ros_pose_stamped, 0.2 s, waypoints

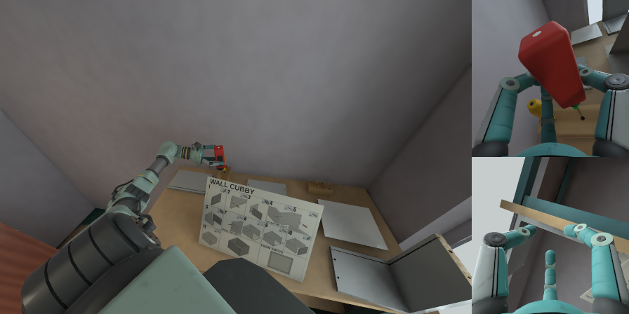R 335 -242 821, 92 1 -39, 5 99 14, 50, tips 0 -33 146, 29 16 147, -28 16 146. L 508 484 1029, 66 -72 -21, -72 -68 9, 28, tips 0 45 145, 13 -5 141, 4 -5 142. Base. Head 39 39. Camera 90 56 1510, 61 49 -63, 63 -78 0
right_pose: {position: {x: 0.3347, y: -0.2419, z: 0.8214}, orientation: {x: 0.057, y: 0.833, z: 0.044, w: 0.548}}
right_gripper: {position: 0.0497}
right_thumb: {thumb_x: 0.0000, thumb_y: -0.0331, thumb_z: 0.1464}
right_index: {index_x: 0.0285, index_y: 0.0165, index_z: 0.1470}
right_middle: {middle_x: -0.0281, middle_y: 0.0164, middle_z: 0.1463}
left_pose: {position: {x: 0.5080, y: 0.4841, z: 1.0291}, orientation: {x: 0.726, y: -0.281, z: 0.562, w: 0.281}}
left_gripper: {position: 0.0275}
left_thumb: {thumb_x: 0.0000, thumb_y: 0.0454, thumb_z: 0.1445}
left_index: {index_x: 0.0125, index_y: -0.0051, index_z: 0.1408}
left_middle: {middle_x: 0.0038, middle_y: -0.0052, middle_z: 0.1416}
base: {forward: 0.0000, left: 0.0000, turn_left: 0.000}
head: {pan: 0.681, tilt: 0.674}

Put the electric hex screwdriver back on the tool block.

right_pose: {position: {x: 0.3346, y: -0.2419, z: 0.8214}, orientation: {x: 0.057, y: 0.833, z: 0.045, w: 0.549}}
right_gripper: {position: 0.0501}
right_thumb: {thumb_x: 0.0000, thumb_y: -0.0337, thumb_z: 0.1467}
right_index: {index_x: 0.0285, index_y: 0.0163, index_z: 0.1470}
right_middle: {middle_x: -0.0278, middle_y: 0.0160, middle_z: 0.1456}
left_pose: {position: {x: 0.5068, y: 0.4834, z: 1.0160}, orientation: {x: 0.731, y: -0.287, z: 0.556, w: 0.272}}
left_gripper: {position: 0.0354}
left_thumb: {thumb_x: 0.0000, thumb_y: -0.0047, thumb_z: 0.1212}
left_index: {index_x: -0.0257, index_y: 0.0154, index_z: 0.1023}
left_middle: {middle_x: 0.0377, middle_y: 0.0212, middle_z: 0.0905}
base: {forward: 0.0000, left: -0.0001, turn_left: 0.000}
